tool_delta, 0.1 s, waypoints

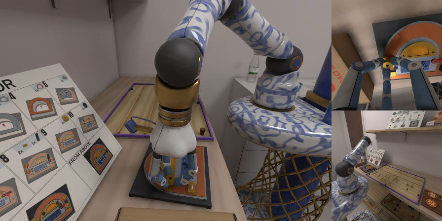R 12 298 281, -3 100 1, 73 2 68, 17, tips 0 -15 146, 15 9 146, -14 8 146. Base. Camera 348, 0 42 91, 100 -1 0

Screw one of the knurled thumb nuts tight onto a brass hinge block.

R500500504500500501485t501504498i491495496m507498497 B500499500
